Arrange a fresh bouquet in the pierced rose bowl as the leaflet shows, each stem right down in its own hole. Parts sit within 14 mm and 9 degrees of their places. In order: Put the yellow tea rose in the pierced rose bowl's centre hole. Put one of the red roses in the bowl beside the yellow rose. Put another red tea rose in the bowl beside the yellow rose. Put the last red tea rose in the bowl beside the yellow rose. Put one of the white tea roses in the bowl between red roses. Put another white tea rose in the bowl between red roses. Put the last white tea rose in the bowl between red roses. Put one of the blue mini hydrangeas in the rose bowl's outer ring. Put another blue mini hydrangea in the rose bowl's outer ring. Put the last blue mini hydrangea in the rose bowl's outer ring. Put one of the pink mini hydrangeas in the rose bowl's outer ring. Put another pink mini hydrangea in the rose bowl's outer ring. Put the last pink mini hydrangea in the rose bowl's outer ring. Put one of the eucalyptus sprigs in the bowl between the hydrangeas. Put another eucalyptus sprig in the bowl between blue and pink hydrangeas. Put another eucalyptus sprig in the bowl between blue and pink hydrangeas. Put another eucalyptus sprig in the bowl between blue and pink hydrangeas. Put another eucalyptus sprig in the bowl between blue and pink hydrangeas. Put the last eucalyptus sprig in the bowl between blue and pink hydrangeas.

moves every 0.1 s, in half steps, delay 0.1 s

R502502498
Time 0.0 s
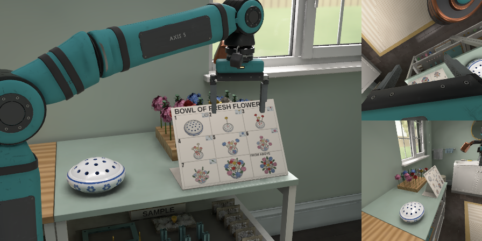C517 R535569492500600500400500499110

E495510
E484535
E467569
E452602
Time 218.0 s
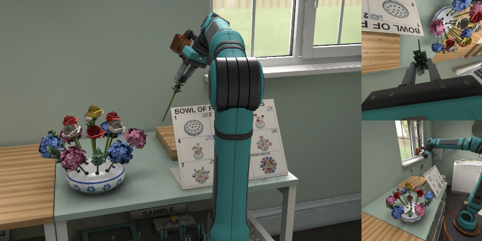C517 R494574609444582513434466433029

R466532374496510507500
R467544377496510507500
R463556383499512507500
R450564396502514510500
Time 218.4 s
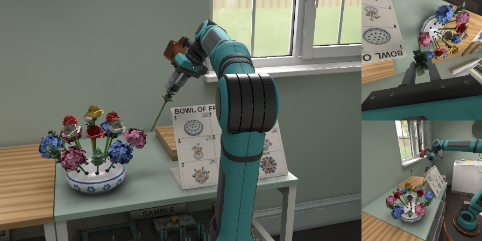C517 R487579588441580514432461437029

R435572411505516513500
R422578429508516515500
R415580449510516516500
R419578467510514513500
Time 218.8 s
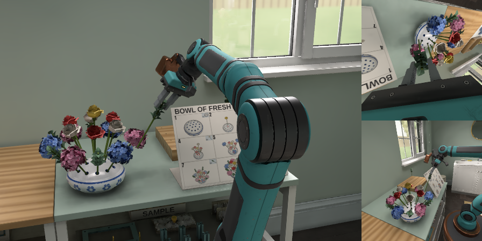C517 R476592573438575522430458443029

R430568482510512510500
R448554492
R464540498
R480522500
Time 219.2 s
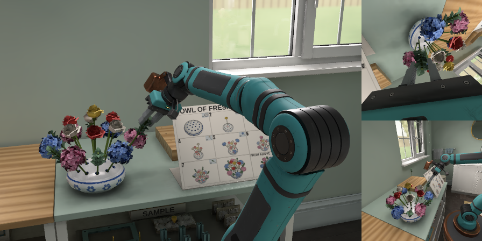C517 R465603570435570529428457445029

hold
hold
hold
R490514500500500503500
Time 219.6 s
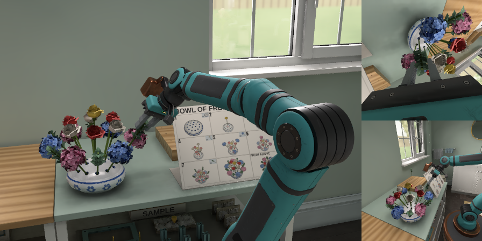C517 R464605571435570529428457445029

R483526502
R478536503
R475536503
R470540502
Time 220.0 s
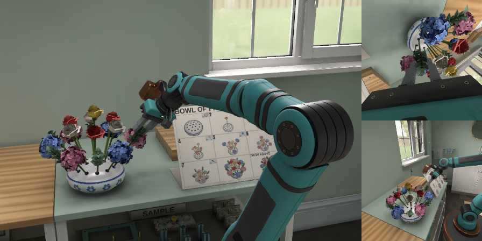C517 R461609572434569529429456445029

R466546504
R469544504
R473536502
R482526501
